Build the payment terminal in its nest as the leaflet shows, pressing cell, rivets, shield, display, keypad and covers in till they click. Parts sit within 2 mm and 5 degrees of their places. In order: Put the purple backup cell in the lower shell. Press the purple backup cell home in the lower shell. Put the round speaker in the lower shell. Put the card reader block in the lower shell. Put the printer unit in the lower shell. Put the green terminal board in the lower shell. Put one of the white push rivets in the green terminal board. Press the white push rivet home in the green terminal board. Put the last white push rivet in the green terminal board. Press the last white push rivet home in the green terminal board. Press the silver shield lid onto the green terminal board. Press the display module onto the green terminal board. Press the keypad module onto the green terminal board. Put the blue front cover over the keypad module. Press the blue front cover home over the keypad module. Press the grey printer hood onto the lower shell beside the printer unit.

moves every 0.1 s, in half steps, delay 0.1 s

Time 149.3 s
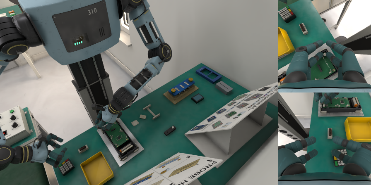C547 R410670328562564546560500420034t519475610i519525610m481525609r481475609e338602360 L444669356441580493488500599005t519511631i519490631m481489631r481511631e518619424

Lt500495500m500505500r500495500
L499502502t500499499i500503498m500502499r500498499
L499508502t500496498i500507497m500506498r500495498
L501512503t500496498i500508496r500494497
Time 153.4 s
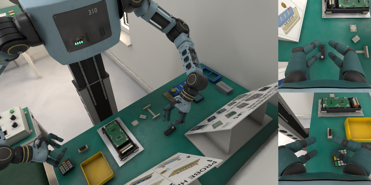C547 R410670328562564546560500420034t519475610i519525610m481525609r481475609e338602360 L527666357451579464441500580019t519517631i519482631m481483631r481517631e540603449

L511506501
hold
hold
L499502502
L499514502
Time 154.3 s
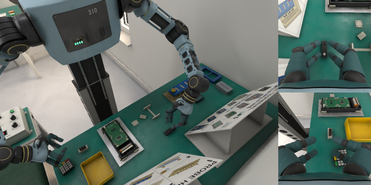C547 R410670328562564546560500420034t519475610i519525610m481525609r481475609e338602360 L529671357452580463439500579019t519517631i519482631m481483631r481517631e539604448

L500532500
L499520502
L499510502501500498500
hold
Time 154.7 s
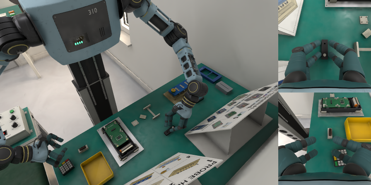C547 R410670328562564546560500420034t519475610i519525610m481525609r481475609e338602360 L529677356452580463440500580019t519517631i519483631m481483631r481517631e537607446

Lt500495500i500505500m500505500r500495500
hold
Lt500495500i500505500m500505500r500495500
Lt500495500i500505500m500505500r500495500
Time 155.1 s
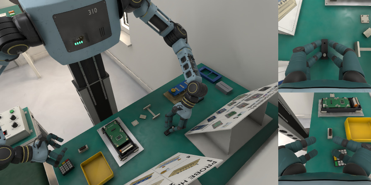C547 R410670328562564546560500420034t519475610i519525610m481525609r481475609e338602360 L529677356452580464440500580012t519514631i519485631m481486631r481515631e537607446

Lt500495500i500505500m500505500r500495500
Lt500495500i500505500m500505500r500495500
Lt500495500i500505500m500501500r500499500
Lt500496500i500505500m500500499r500500499
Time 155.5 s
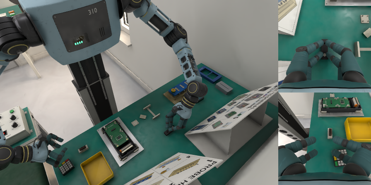C547 R410670328562564546560500420034t519475610i519525610m481525609r481475609e338602360 L529677356452580464440500580001t519508631i519491631m481489632r481511632e537607446

L501498503t500498498i500504498m500507497r500493497
L501482503t500496497i500507496m500511496r500489496
L501464503t500498498i500504497m500508497r500493497
L499446502i500503498m500507498r500493498
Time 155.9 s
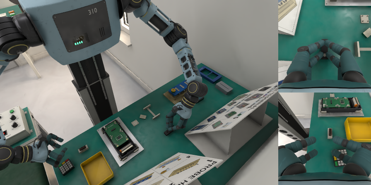C547 R410670328562564546560500420034t519475610i519525610m481525609r481475609e338602360 L529677356452580464440500580000t519506631i519493631m481490631r481511631e537606446

L499440502
L499452502
hold
hold
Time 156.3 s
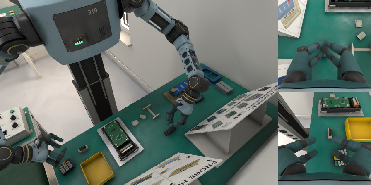C547 R410670328562564546560500420034t519475610i519525610m481525609r481475609e338602360 L529669357453580464440500580000t519506630i519493630m481490632r481511632e539604448

L499496502
hold
hold
L485498498500492500500
L470498492500482500500
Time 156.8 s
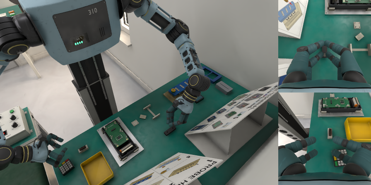C547 R410670328562564546560500420034t519475610i519525610m481525609r481475609e338602360 L529667356452580464440500580000t519506630i519493630m481490632r481511632e540603449

L448498487500470500500
L431498480500462500500
L419498477500456500500
L409496474499452502500
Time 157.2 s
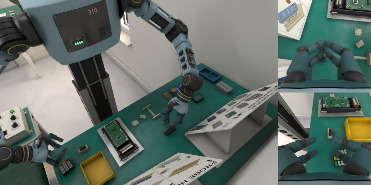C547 R410670328562564546560500420034t519475610i519525610m481525609r481475609e338602360 L523667354458581459430500572000t519506630i519493630m481490632r481511632e539604451

L406494475499448502500
L405494472497448501500
L405492472497448501500
L405492472497448501500
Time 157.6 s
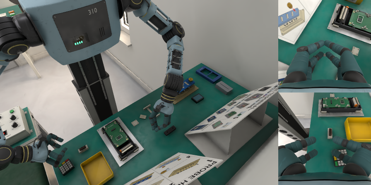C547 R410670328562564546560500420034t519475610i519525610m481525609r481475609e338602360 L509667350470581449414500551000t519506630i519493630m481490632r481511632e535608452

L405492472497446501500e430560482
L408494472497446501500
L408494472498446499500
L408496472500446500500
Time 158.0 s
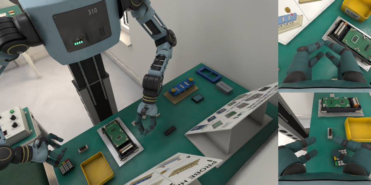C547 R410670328562564546560500420034t519475610i519525610m481525609r481475609e338602360 L495666345485580443403500525000t519506630i519493630m481490632r481511632e525617450

L412498474500448500500
L418502475500452500500
L436514483498464499500
L457524490498476499500
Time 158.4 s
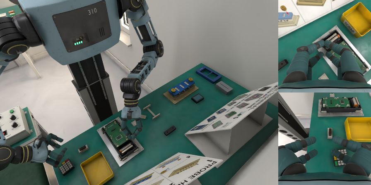C547 R410670328562564546560500420034t519475610i519525610m481525609r481475609e338602360 L481666340500580440400499498000t519506630i519493630m481490632r481511632e508626444

L479522497
L492514502500494500500
hold
hold
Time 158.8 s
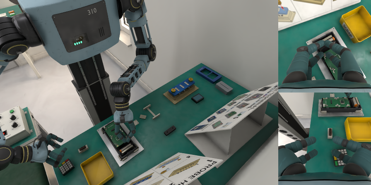C547 R410670328562564546560500420034t519475610i519525610m481525609r481475609e338602360 L476669338507580440401499488000t519506630i519493630m481490632r481511632e501628442

hold
hold
L502500501
hold
L503502499
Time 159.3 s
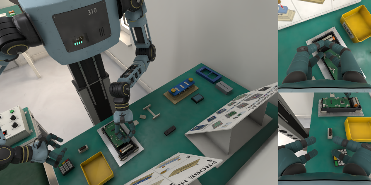C547 R410670328562564546560500420034t519475610i519525610m481525609r481475609e338602360 L476670338507580441401499487000t519506630i519493630m481490632r481511632e500628442

L502502501
L502502501
hold
hold
hold
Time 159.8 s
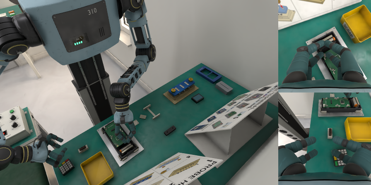C547 R410670328562564546560500420034t519475610i519525610m481525609r481475609e338602360 L476670338507580441401499487000t519506630i519493630m481490632r481511632e500628442

L501500503
L503502504
L503504504
L501506503
L501508503
L501508503
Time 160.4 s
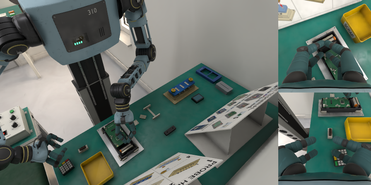C547 R410670328562564546560500420034t519475610i519525610m481525609r481475609e338602360 L477671338507580441401500487000t519506630i519493630m481490632r481511632e500628442

L501508503e505498498
hold
hold
hold
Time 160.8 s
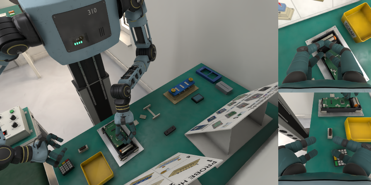C547 R410670328562564546560500420034t519475610i519525610m481525609r481475609e338602360 L477672338507580441401499487000t519506630i519493630m481490632r481511632e501628442

hold
Lt500499499i500502499m500506497r500495497
Lt500504500i500498500m500501498r500499498
Lt500508501i500493501m500496499r500504499
Lt500509501i500491501m500494500r500505500
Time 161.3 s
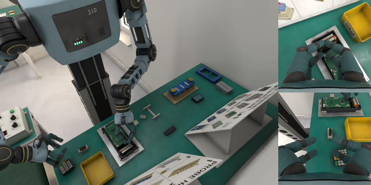C547 R410670328562564546560500420034t519475610i519525610m481525609r481475609e338602360 L477672338507580441401499487000t519508630i519492630m481490631r481511631e501628442

Lm500494500r500505500
Li500496500m500496500r500505500
hold
Lr500503501
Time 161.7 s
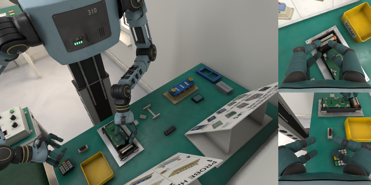C547 R410670328562564546560500420034t519475610i519525610m481525609r481475609e338602360 L477672338507580441401499487015t519516631i519484631m481484631r481516631e501628442

Lr500500501
hold
Lr500499500
Lr500499500
hold
Lr500499500
hold
L501496503r500499500
L501492503
L500488504499500497500
L500484504
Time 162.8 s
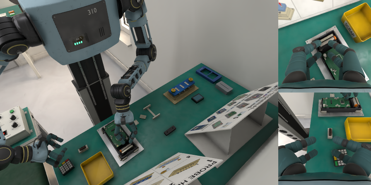C547 R410670328562564546560500420034t519475610i519525610m481525609r481475609e338602360 L477672338507580441401499487016t519516631i519484631m481483631r481516631e501628442

L498484503
L498488503
hold
L501496503
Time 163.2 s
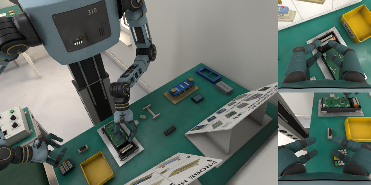C547 R410670328562564546560500420034t519475610i519525610m481525609r481475609e338602360 L476670339508580441401501487016t519516631i519484631m481483631r481516631e501628442

Lt500495500i500505500m500505500r500495500
hold
Lt500495500i500505500m500505500r500495500
Lt500495500i500505500m500505500r500495500
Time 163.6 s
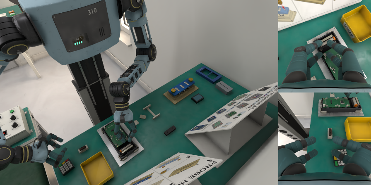C547 R410670328562564546560500420034t519475610i519525610m481525609r481475609e338602360 L477669339508580441401501487008t519512631i519488631m481487631r481512631e501628442

Lt500495500i500505500m500505500r500495500
Lt500495500i500505500m500505500r500495500
Lt500496500i500505500m500505500r500495500
L501504503t500498499i500502499m500502499r500497499
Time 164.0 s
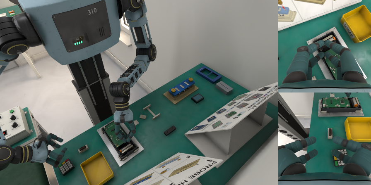C547 R410670328562564546560500420034t519475610i519525610m481525609r481475609e338602360 L477669339508580441401501487000t519507631i519492631m481492631r481507631e501628442

L501508503t500494498i500508497m500507497r500492497
L501512503t500495498i500507497m500506497r500494497
L501512503m500506498
L501514503
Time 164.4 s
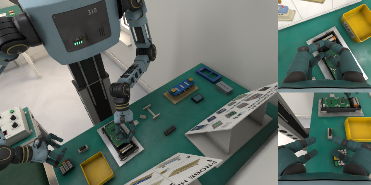C547 R410670328562564546560500420034t519475610i519525610m481525609r481475609e338602360 L477670339508580441401501487000t519505631i519493631m481493631r481505631e501628442

L501516503r500495498
L501516503
Li500506498m500505498
L503508504t500497499i500505498r500496499
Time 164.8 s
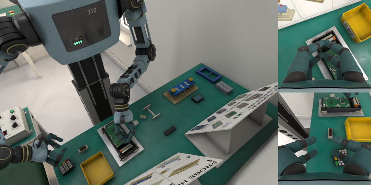C547 R409670328562564546560500420034t519475610i519525610m481525609r481475609e338602360 L476671338508580440401500487000t519505631i519493631m481492631r481504630e501628442

L503504504
L503498504r500497499
L503494504t500497498
L503490504
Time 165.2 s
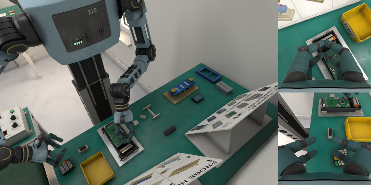C547 R410670328562564546560500420034t519475610i519525610m481525609r481475609e338602360 L476671339508580441401500487000t519506631i519493631m481492631r481505630e500628442

L501488503
L501490503m500505498
hold
Li500504498
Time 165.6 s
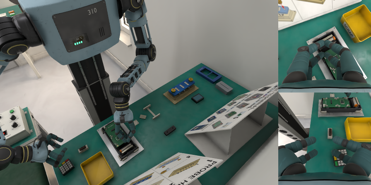C547 R410670328562564546560500420034t519475610i519525610m481525609r481475609e338602360 L477669339508580441401501487000t519506631i519493631m481492631r481505631e501628442

Lm500504498
Lt500498499
hold
R510498508499498502500 L508492507t500501499i500501498m500502498r500500499
R528498520498494503500 L522480517499498502500t500514502i500487501m500488501r500514502
R556498536495488504500 L546474533501494503500t500528501i500470501m500471501r500531501e534492530
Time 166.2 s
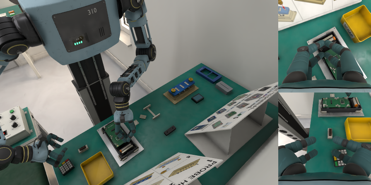C547 R410670328561564546560500420034t519475610i519525610m481525609r481475609e338602360 L477669339508580441401501487000t519507631i519493631m481492631r481506630e501628442

R583498553494482506500 L576480552501490503500t500531501i500465501m500466501r500536501e549484552
R604498565493478508500 L603490569502486501500t500525499i500474499m500474499r500527499e559476572
R618498575491474509500 L620496581500484500500e564468586
R625498579491474509500 L629498586501482498500t500505499e564460591
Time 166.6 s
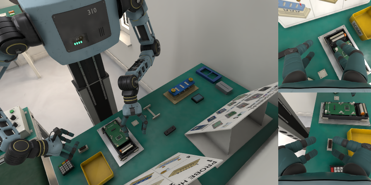C547 R422670336554568550568500426034t519475610i519525610m481525609r481475609e340604358 L489666347510580441402499482063t519539632i519461632m481461632r481539632e507626449

R629498581489472508500 L629500588501482498500m500498500e563450592
R631498582489472508500 L631500589501482498500e562440590
R633498581489472508500 L632500588500482500500i500501500m500501500r500499500e561430587
R633496581489472508500 L632500588500482500500e560422582
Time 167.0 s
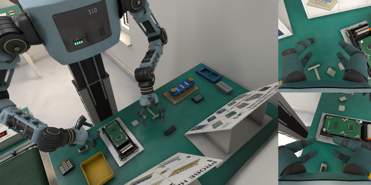C547 R442671348543573554578500437034t519475610i519525610m481525609r481475609e350612353 L509666360516581443404499473068t519542631i519457631m481457631r481543631e517619464

R633496581487472507500 L632500588501482498500e557416575
R632496583487472507500 L629500588501482498500e553410569
R631496582487472507500 L629500588503482499500e551404561
R631496582485472506500 L629498588503480499500e547398551
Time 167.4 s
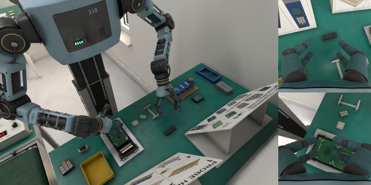C547 R462671361531577555587501450034t519475610i519525610m481525609r481475609e369622350 L530666374521581445407499464068t519542631i519458631m481458631r481542631e526606477

R631496582485470506500 L630498587501480498500e546394541
R627498580486472504500 L629498586501482498500
R618498575486474504500 L629500586500482500500
R603504566487478502500 L625498584500482500500
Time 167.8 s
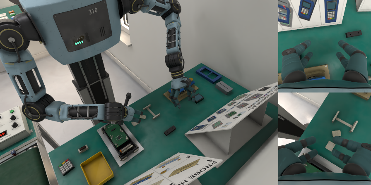C547 R483671374520582554593501464034t519475610i519525610m481525609r481475609e392627351 L550666388526581448411499454068t519542631i519458631m481458631r481542631e534590485

R576514552490482501500 L620498581500482500500
R549518534493488501500 L605504570503484499500
R524514518 L582514555503488499500
L555518537
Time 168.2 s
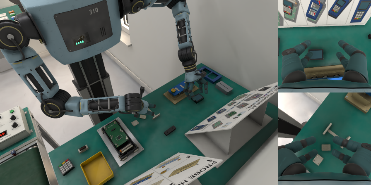C547 R495673382513585551596501474034t519475610i519525610m481525609r481475609e410625353 L569667400530581450416499446068t519542631i519458631m481458631r481542631e539575486

R501502503 L529514523
hold
hold
hold
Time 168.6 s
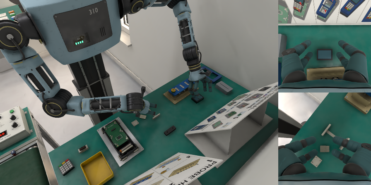C547 R496674382513585551597500474034t519475610i519525610m481525609r481475609e412625354 L575669404532582452417499445068t519542631i519458631m481458631r481542631e540574485

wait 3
L496498500
R496498500 L494496499
hold
hold
R496500500
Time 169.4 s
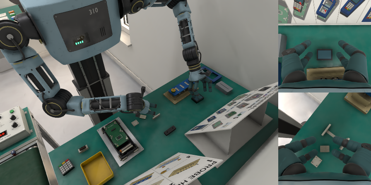C547 R496674382514585551597500474034t519475610i519525610m481525609r481475609e411625354 L574669404532582452417499444068t519542631i519458631m481458631r481542631e539574485

hold
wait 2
R498514499
R498528499
R498542499501500498500
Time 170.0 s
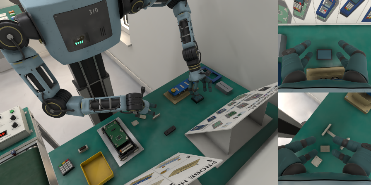C547 R495674382514585551597500474034t519475610i519525610m481525609r481475609e411625354 L574669404532582452417500444068t519542631i519458631m481458631r481542631e539574485

R500546500
R497540501
R497532501
R497520501500500500500
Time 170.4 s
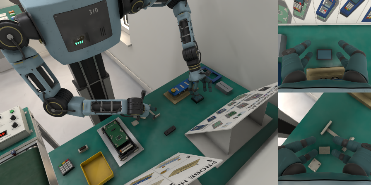C547 R496681382514585551597500474034t519475610i519525610m481525609r481475609e412625355 L574669404532582452417500444068t519542631i519458631m481458631r481542631e539574485

hold
hold
Rt500505500i500495500m500494500r500506500
Rt500511500i500489500m500489500r500512500
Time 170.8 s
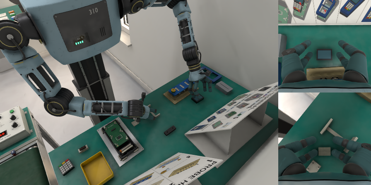C547 R496683382514585551597500474034t519475610i519525610m481525609r481475609e412625355 L574669404532582452417500444068t519542631i519458631m481458631r481542631e539574485

Rt500502499i500499499m500499499r500501499
Rt500504498i500494497m500494497r500505497
Rt500505497i500491495m500491495r500508495
Rt500508496i500488494m500488494r500512494
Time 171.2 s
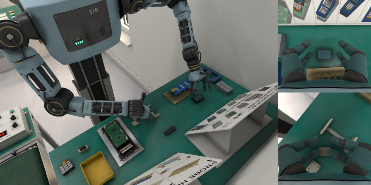C547 R496683382514585551597500474023t519480609i519519609m481519609r481481609e412625355 L574669404532582452417500444068t519542631i519458631m481458631r481542631e539574485

hold
Rm500489494
Ri500499500
hold
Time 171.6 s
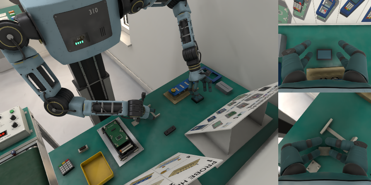C547 R496683382514585551597500474004t519488606i519508604m481518609r481482609e412625355 L574669404532582452417500444068t519542631i519458631m481458631r481542631e539574485

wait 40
R497498501
R497482501
R497464501
R497446501
R496440500
R496454500
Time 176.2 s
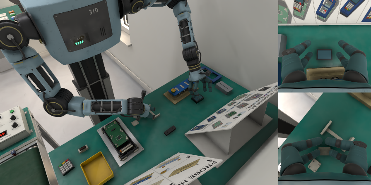C547 R496679382514585551597500474004t519488606i519508604m481518609r481481609e412625355 L574669404532582452417499444068t519542631i519458631m481458631r481542631e539574485

hold
hold
hold
hold
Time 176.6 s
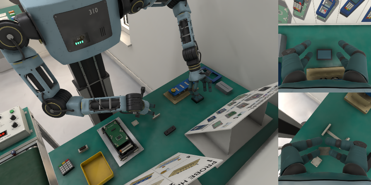C547 R496674382514585551597500474004t519488606i519508604m481518609r481481609e411625354 L574669404532582452417500444068t519542631i519458631m481458631r481542631e539574485

hold
R494498494500510500500
R489496487500520500500
R481496476500536500500
R473496467500550500500
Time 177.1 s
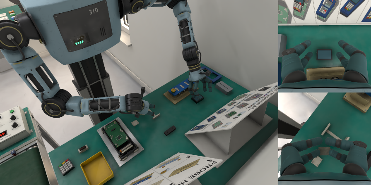C547 R495673381516585551595500470004t519488606i519508604m481518609r481481609e410625354 L574669404532582452417499444068t519542631i519458631m481458631r481542631e539574485

R470494460501562498500
R465494455501568498500
R466494454500572500500
R466496454500572500500
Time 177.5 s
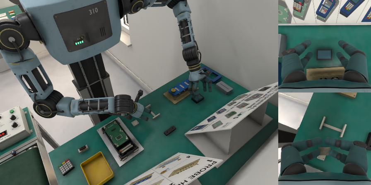C547 R492672376530585544583500444004t519488606i519508604m481518609r481481609e399628356 L574669404532582452417499445068t519542631i519458631m481458631r481542631e539574485

R466496454500572500500
R465496455500572500500
R465494455500572500500
R466494454498574499500
